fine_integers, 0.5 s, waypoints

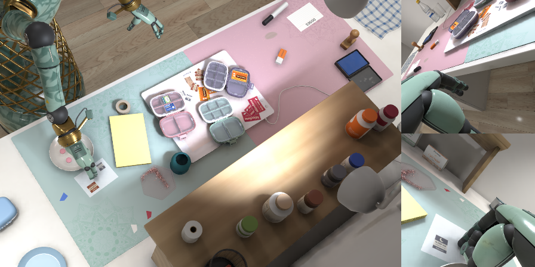R 388 -532 11, 34 -18 -92, 54 -77 35, 0, tips 18 37 68, 14 42 105, 5 36 62. L 427 -19 23, 0 0 -100, -100 0 0, 81, tips 13 10 103, 18 -89 104, 3 -89 105. Camera 534 -1010 1363, 9 44 -89, 97 15 17
38831,-53169,1145,26896,8890,3926,0,1775,3690,6773,1409,4239,10505,472,3643,6225,42729,-1941,2344,-22220,22207,46,8060,1268,1029,10332,1784,-8900,10427,347,-8949,10526

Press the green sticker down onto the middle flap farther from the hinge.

39381,-54096,945,26901,8890,3932,0,1773,3694,6797,1411,4127,10502,470,3642,6215,42777,-1932,2320,-22212,22207,38,8060,1268,1029,10332,1784,-8900,10427,347,-8949,10526
